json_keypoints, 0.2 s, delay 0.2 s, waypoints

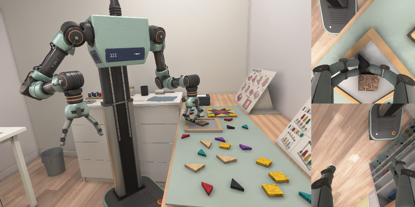R 285 -317 112, 0 0 -100, 0 100 0, 126, tips 0 -75 146, 12 74 147, -12 74 147. L 315 290 31, 0 0 -100, 3 100 0, 20, tips 0 21 130, 12 -16 131, -12 -16 131. Base. Camera 1026 -420 390, -82 53 -24, 56 83 -8
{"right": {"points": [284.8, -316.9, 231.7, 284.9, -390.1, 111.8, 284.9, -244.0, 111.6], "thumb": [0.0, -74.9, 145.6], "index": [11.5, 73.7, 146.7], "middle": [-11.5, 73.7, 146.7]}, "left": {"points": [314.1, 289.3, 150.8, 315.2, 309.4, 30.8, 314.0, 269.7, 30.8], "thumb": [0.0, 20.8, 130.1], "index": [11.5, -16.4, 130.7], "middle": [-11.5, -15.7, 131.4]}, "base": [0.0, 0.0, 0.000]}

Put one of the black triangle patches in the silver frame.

{"right": {"points": [285.4, -316.8, 231.4, 285.3, -389.7, 111.4, 285.2, -243.6, 111.5], "index": [11.5, 73.6, 146.8], "middle": [-11.5, 73.6, 146.8]}, "left": {"points": [314.2, 289.6, 146.0, 315.2, 302.4, 26.0, 314.3, 277.1, 25.9], "thumb": [0.0, 18.8, 129.1], "index": [11.5, -15.4, 129.7], "middle": [-11.5, -14.7, 130.3]}, "base": [0.6, -0.4, 0.000]}
